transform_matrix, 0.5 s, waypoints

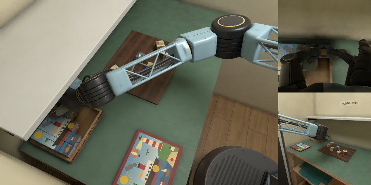R 951 292 55, 70 10 -70, 16 -99 2, 32, tips 0 -29 157, 30 111 168, 0 26 160, -30 111 168. Camera 482 459 738, 29 -45 -84, -83 -56 1
matrix: 0.692 0.163 0.703 0.951 0.127 -0.987 0.103 0.292 0.711 0.018 -0.703 0.055; gripper: 0.032; thumb: 0.000 -0.029 0.157; index: 0.030 0.111 0.168; middle: 0.000 0.026 0.160; ring: -0.030 0.111 0.168

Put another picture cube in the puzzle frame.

matrix: 0.690 0.175 0.702 0.952 0.138 -0.984 0.109 0.292 0.710 0.022 -0.704 0.062; gripper: 0.035; thumb: 0.000 -0.031 0.157; middle: 0.000 0.028 0.160; ring: -0.030 0.111 0.167
